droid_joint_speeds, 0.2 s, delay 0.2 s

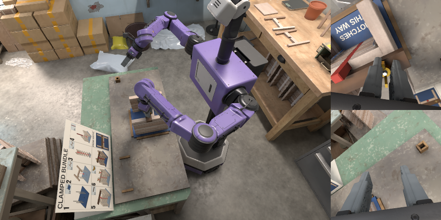R joints 107 87 92 134 38 99 54, 482 -339 285, 65 -14 -75, -50 -82 -27, 48. L joints 104 22 85 97 68 109 171, 462 17 206, 0 0 -100, 74 67 0, 17. Torso joints 748. Base. Camera 567 557 1042, -19 -52 -83, -93 38 -2

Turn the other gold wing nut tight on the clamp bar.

[0.00, 0.00, 0.00, 0.00, 0.00, 0.00, 0.00, 0.49, 0.12, -0.01, -0.15, -0.04, 0.16, -0.17, -2.18, 0.87, 0.000, 0.000, 0.000, 0.00]
